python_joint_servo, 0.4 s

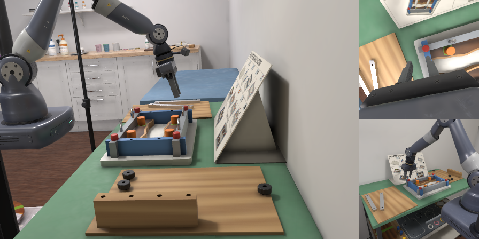R joints -17 42 82 -6 43 21, 582 143 129, 25 1 -97, 1 -100 -1, 36. Torso joints 509. Base. Camera 723 -1046 379, -11 95 -28, 99 9 -7
arm.servo_j([-0.303, 0.725, 1.427, -0.105, 0.744, 0.363])
arm.gripper.move(0.036)
torso.move(0.509)
base.move(0.000, 0.000, 0.000)

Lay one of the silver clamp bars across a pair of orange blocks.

arm.servo_j([-0.317, 0.706, 1.411, -0.102, 0.786, 0.376])
